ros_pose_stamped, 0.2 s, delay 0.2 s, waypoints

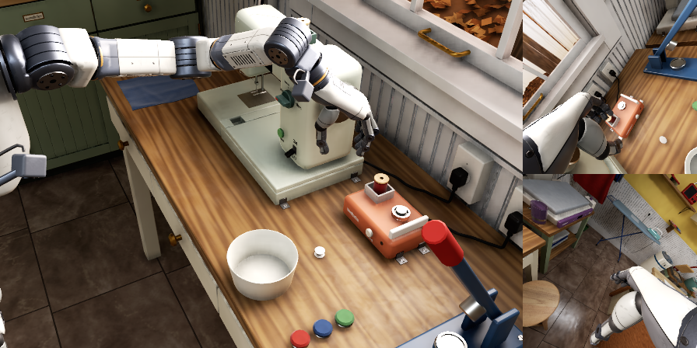R 530 34 300, 0 0 -100, 100 0 0, 96, tips 15 -12 123, 21 106 124, 4 106 125, -13 107 122, -28 104 102. L 305 612 222, -1 0 -100, -47 -88 1, 47, tips 15 -16 124, 21 -78 125, 4 -78 125, -12 -78 122, -27 -80 109. Camera 910 130 799, -68 36 -64, 47 88 0
right_pose: {position: {x: 0.5302, y: 0.0338, z: 0.2999}, orientation: {x: 0.707, y: 0.707, z: 0.000, w: 0.000}}
right_gripper: {position: 0.0960}
right_thumb: {thumb_x: 0.0149, thumb_y: -0.0120, thumb_z: 0.1231}
right_index: {index_x: 0.0211, index_y: 0.1056, index_z: 0.1242}
right_middle: {middle_x: 0.0039, middle_y: 0.1063, middle_z: 0.1253}
right_ring: {ring_x: -0.0126, ring_y: 0.1067, ring_z: 0.1216}
right_little: {little_x: -0.0282, little_y: 0.1043, little_z: 0.1022}
left_pose: {position: {x: 0.3055, y: 0.6123, z: 0.2224}, orientation: {x: 0.971, y: -0.241, z: -0.004, w: 0.003}}
left_gripper: {position: 0.0468}
left_thumb: {thumb_x: 0.0153, thumb_y: -0.0162, thumb_z: 0.1241}
left_index: {index_x: 0.0210, index_y: -0.0781, index_z: 0.1252}
left_middle: {middle_x: 0.0041, middle_y: -0.0779, middle_z: 0.1252}
left_ring: {ring_x: -0.0124, ring_y: -0.0784, ring_z: 0.1217}
left_little: {little_x: -0.0272, little_y: -0.0801, little_z: 0.1090}

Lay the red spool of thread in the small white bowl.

left_pose: {position: {x: 0.3020, y: 0.6707, z: 0.1924}, orientation: {x: 0.995, y: -0.101, z: -0.006, w: 0.000}}
left_gripper: {position: 0.0471}
left_thumb: {thumb_x: 0.0154, thumb_y: -0.0159, thumb_z: 0.1242}
left_middle: {middle_x: 0.0041, middle_y: -0.0780, middle_z: 0.1252}
left_ring: {ring_x: -0.0125, ring_y: -0.0785, ring_z: 0.1217}
left_little: {little_x: -0.0276, little_y: -0.0811, little_z: 0.1094}
